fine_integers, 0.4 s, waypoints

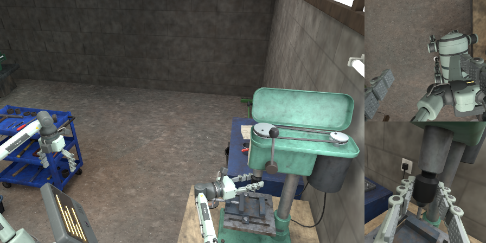R 469 -612 1241, 48 -88 0, -88 -48 0, 38. L 356 215 1259, 0 0 -100, 0 -100 0, 116. Camera -408 -487 2010, 85 18 -50, 20 -98 0
46855,-61222,124085,15708,-9320,15684,3839,35602,21460,125854,-31405,-3,-10,11600

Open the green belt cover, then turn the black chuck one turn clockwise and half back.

47035,-61254,124174,12270,-11989,12288,2755,35550,21523,125858,-31420,-4,0,11600
